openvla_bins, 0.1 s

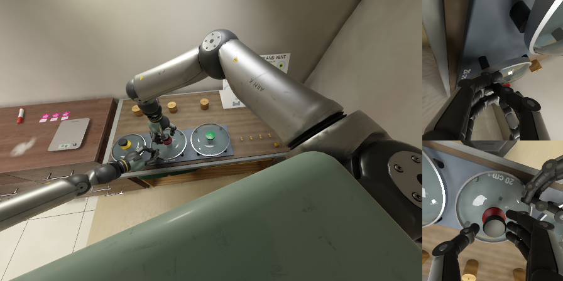R -235 -22 727, -1 51 86, -88 40 -24, 49, tips 0 -33 145, 23 32 146, 0 34 146, -23 31 147. L -290 65 724, 49 -26 83, -51 -86 3, 0, tips 0 9 140, 23 7 141, 0 -3 145, -23 4 143. Base. Camera 736, 0 -51 -86

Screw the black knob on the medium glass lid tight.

128 128 128 129 108 94 97 128 128 128 128 128 128 128 128 128 128 128 128 128 128 128 128 128 128 0 128 132 131 128 126 130 128 125 130 128 125 130 128 128 128
